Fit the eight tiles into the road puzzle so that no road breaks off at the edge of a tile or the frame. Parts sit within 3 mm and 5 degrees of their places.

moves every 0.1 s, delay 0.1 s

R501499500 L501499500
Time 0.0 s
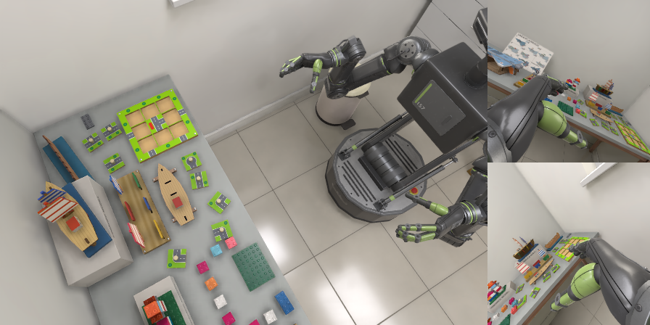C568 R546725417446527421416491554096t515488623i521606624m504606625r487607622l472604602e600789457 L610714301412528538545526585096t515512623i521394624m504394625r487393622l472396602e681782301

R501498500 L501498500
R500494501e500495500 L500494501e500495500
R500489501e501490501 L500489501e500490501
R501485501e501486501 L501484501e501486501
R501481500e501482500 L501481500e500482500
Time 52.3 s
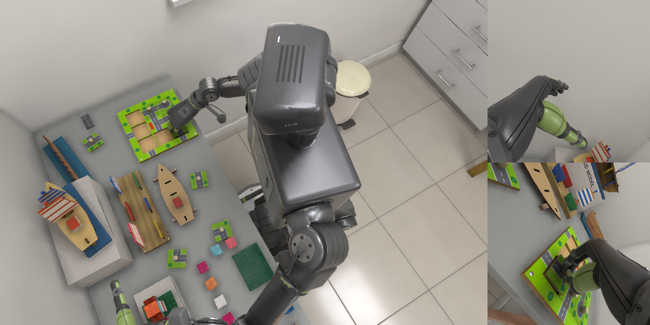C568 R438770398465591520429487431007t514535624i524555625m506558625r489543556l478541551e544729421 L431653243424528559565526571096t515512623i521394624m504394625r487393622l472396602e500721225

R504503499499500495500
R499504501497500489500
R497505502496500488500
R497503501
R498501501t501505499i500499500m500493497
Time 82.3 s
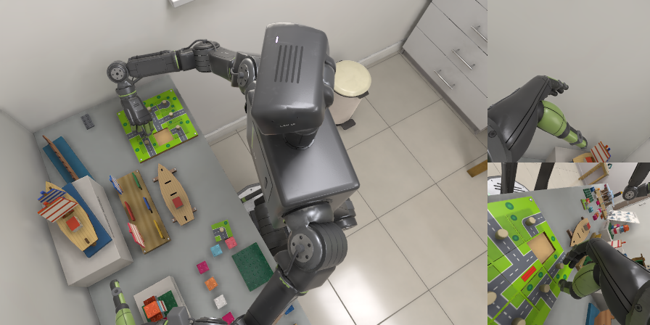C568 R408761388476594476571500429029t514525624i524569625m507569625r490541563l478540557e471714433 L431653243424528559565526571096t515512623i521394624m504394625r487393622l472396602e500721225

R533491461499483500500r500500502
R533493461500483499500r500500502l501500501
R533494461500483499500
R533495460499484500500e494507488
R533496460499483500500l500499501
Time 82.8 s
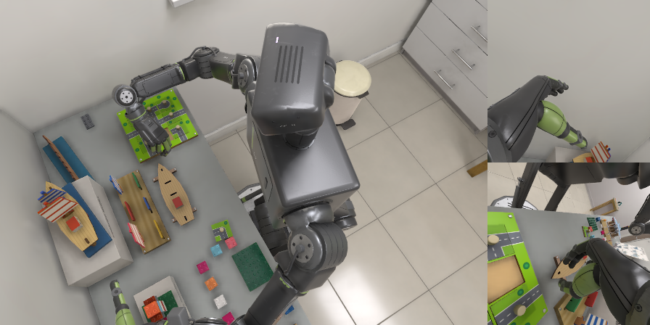C568 R426757367485594470589499455029t514525624i523569625m507569625r490541565l479540559e471717430 L431653243424528559565526571096t515512623i521394624m504394625r487393622l472396602e500721225

R533497461500483500500
R533498461500484500500e487505482
R533498461500484499500e486504480
R533499461499483499500e486508474
R533500460499483500500e484506472
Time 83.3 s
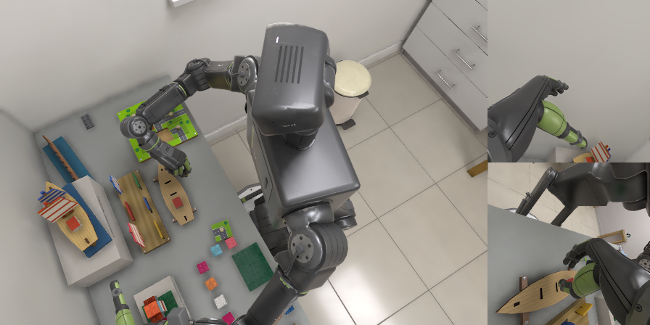C568 R444756345495594467599499484029t514525624i523569625m507569625r490541566l478539560e466721421 L431653242424528559565526572096t515512623i521394624m504394625r487393622l472396602e500721225

R533500461500484500500e484505469
R532500461500484500500e483503466
R533502460499483500500e483503462
R533504461499483500500e488506458
R533505461500484499500e489503456
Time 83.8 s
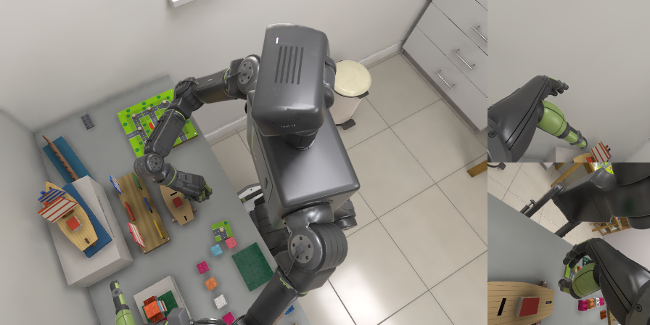C568 R462758323505594467599500516029t514525624i523569625m507569625r490541566l478539560e457724403 L431653242424528559565526572096t515512623i521394624m504394625r487393622l472396602e500721225

R533506461500484499500e489499454
R531509463499484500500
R526511469499486500500e499501460
R520512477499489500500e496495468
R512512487499492500500e497495480
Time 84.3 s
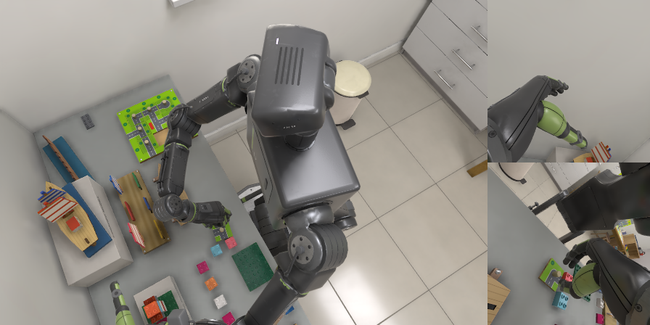C568 R478763303515594470590499543029t514525624i523569625m507569625r490541566l478539560e453725379 L431653242424528559565526572096t515512623i521394624m504394625r487393622l472396602e500721225

R506510495500495500500
R503505499
hold
hold
hold
hold
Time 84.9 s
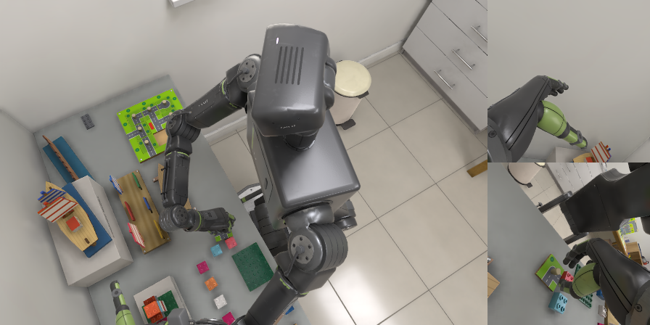C568 R480767301517594471587499549029t514525624i523569625m507569625r490541566l478539560e453724373 L431653242424528559565526572096t515512623i521394624m504394625r487393622l472396602e500721225

hold
R500500502
hold
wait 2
R500506502t501504500i500497500m500495500
R501512503
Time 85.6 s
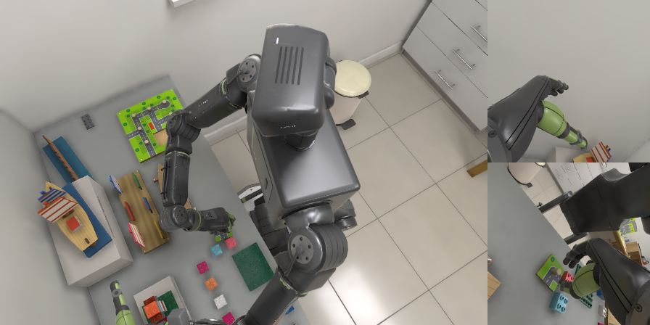C568 R480767301517594471587499549029t515525624i523569625m507569625r490541566l478539560e453724373 L431653242424528559565526572096t515512623i521394624m504394625r487393622l472396602e500721225

R501512503t500504500i500497500m500495500
R501509502t500504500i500497500m500495500
R501506502i500497500m500495500
R501504501t500503500i500496500m500495500
R500502501t500504500i500496500m500495500
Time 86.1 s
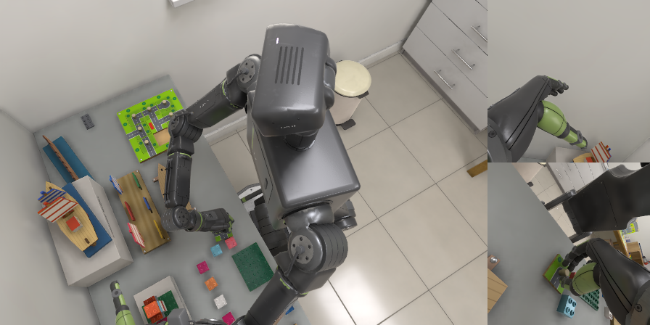C568 R480773302517594471587499549016t515531624i523563625m507560625r490541566l478539560e454726374 L431653242424528559565526572096t515512623i521394624m504394625r487393622l472396602e500721225

Ri500496500m500495500
Rt500502500i500496500m500497500
Rt500499500i500496500m499500499
R500500501i500496500
Ri500496500
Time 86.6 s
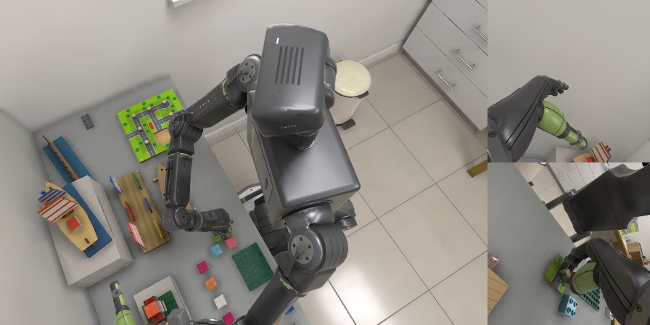C568 R480773302517594471587499549010t515532625i524558625m506557626r490541566l478539560e454726374 L431653242424528559565526572096t515512623i521394624m504394625r487393622l472396602e500721225

Rt500503500i500501500m500499500
R501499501t501508498i500499499m500497499r500500499l501501499
Rt501507498r500500497l501500497
Rt500505499l501500497
Ri499497499m500496499r500500497
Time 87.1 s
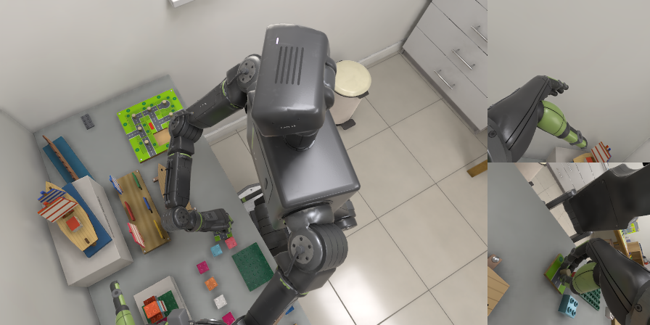C568 R480773302517594471587499549008t515534624i524557625m506557625r490541564l479539558e454726374 L431653242424528559565526572096t515512623i521394624m504394625r487393622l472396602e500721225

Rt500505499r500500497l500500498
Rt500506498l500501498
R501498501r500501498l500501498
R500494501r500501498l500501498
R500488501
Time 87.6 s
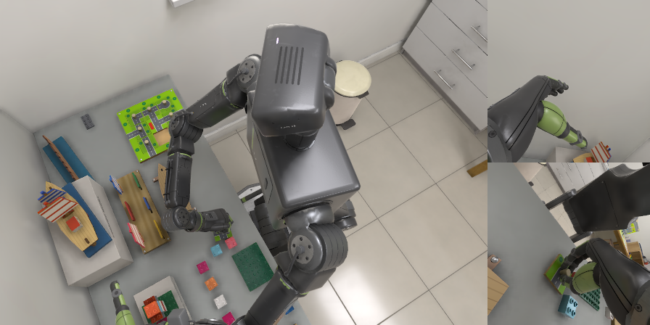C568 R480773302517594471587499549008t515534624i524557625m506557626r490541560l479540555e454726374 L431653242424528559565526572096t515512623i521394624m504394625r487393622l472396602e500721225

R499485503499505500500
R498483506499511500500
R496483512500516500500
R493484516500518499500t500507498m500496498r500501499l500501499
R490486519500519499500
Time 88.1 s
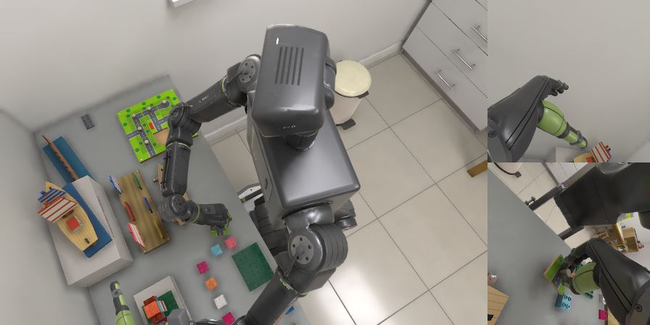C568 R478765305511594468595500532008t515534624i524557625m506557626r490541559l478540554e453725380 L431653242424528559565526572096t515512623i521394624m504394625r487393622l472396602e500721225

R489488520500519499500i499497499r500501499
R489491521500519500500
R489492522500519500500
R489493522499518499500
R488494522499518499500
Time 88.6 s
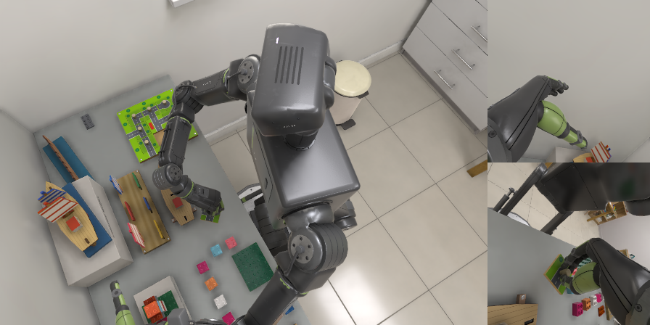C568 R472760316500594466600498497008t515534624i523557625m506556625r490542558l478541553e456724400 L431653242424528559565526571096t515512623i521394624m504394625r487393622l472396602e500721225

R488495522500519500500
R488495522500519500500
R488496522500519500500
R488496521500519500500
R488496521499519500500
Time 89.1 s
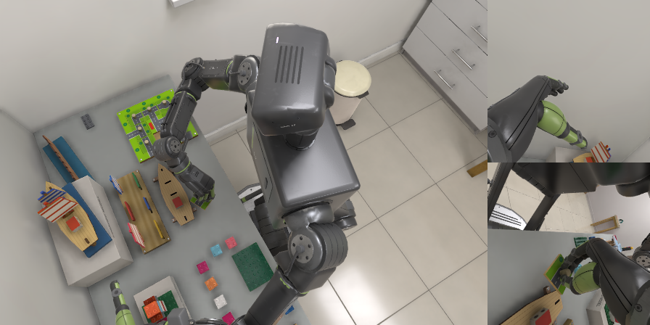C568 R464757327489594467593497462008t515534624i523557625m506556625r490542558l478541553e463719419 L431653242424528559565526571096t515512623i521394624m504394625r487393622l472396602e500721225

R488497521499519500500
R488498521500518500500
R488498521500518500500
R488498521499519500500
R489498521499519500500
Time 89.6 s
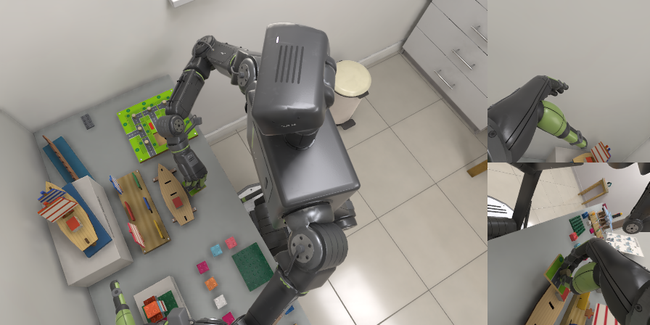C568 R457756339479594472574496433008t515534624i523557625m506556625r490542558l478541553e472712435 L431653242424528559565526571096t515512623i521394624m504394625r487393622l472396602e500721225

R488498521500519500500
R488498521500518500500
R488499520499518500500
R488500520499519501500
R488500521500519501500
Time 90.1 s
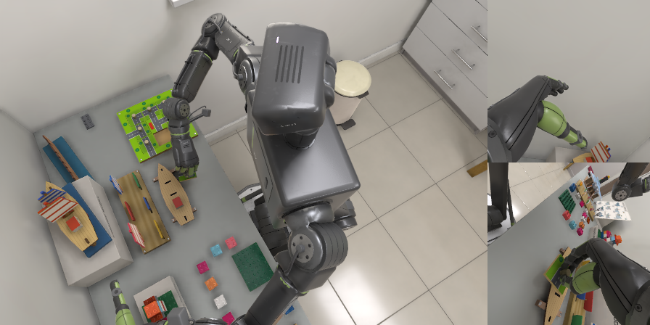C568 R450756350470593479546495411008t515534624i523557625m506556625r490542558l478541553e480700447 L431653243424528559565526571096t515512623i521394624m504394625r487393622l472396602e500721225

R488500521500519500500
R487499520499519500500
R487500520499519501500
R488501520500519501500
R488501520500519500500
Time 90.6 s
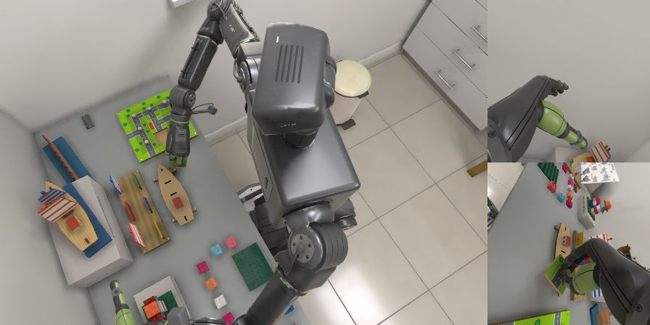C568 R442756362465593490511494401008t515534624i523557625m506556625r490542558l478541553e486688453 L431653243424528559565526571096t515512623i521394624m504394625r487393622l472396602e500721225

R487500520500519500500
R487501520500519501500
R487502520499519501500
R487502520499519501500
R487502520500519501500
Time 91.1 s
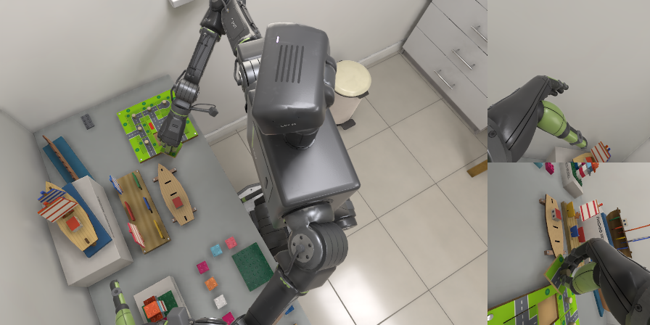C568 R435758374463593502477493403008t515534624i523557625m506556625r490542558l478541553e488679455 L431653243424528559565526571096t515512623i521394624m504394625r487393622l472396602e500721225

R487503519500520501500
R487504519500520501500i500497499m499495497r500500499
R487505519500519501500
R487506519500519500500
R488507518500519500500
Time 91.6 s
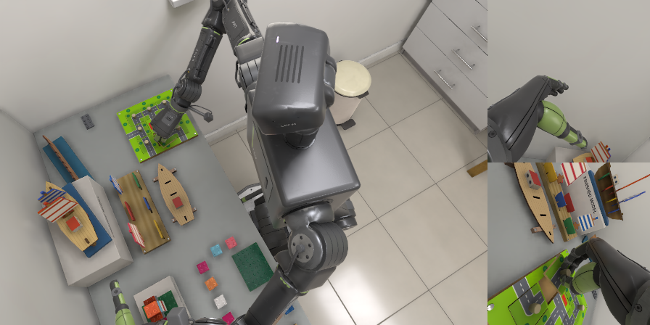C568 R427761385465593515444492417007t515534624i524556625m506556624r490542557l478541553e489678456 L431653243424528559565526571096t515512623i521394624m504394625r487393622l472396602e500721225

R491508515500516501500
R494509510500512501500
R497508505500509501500i500498500m500496499
R499505502500506501500
hold
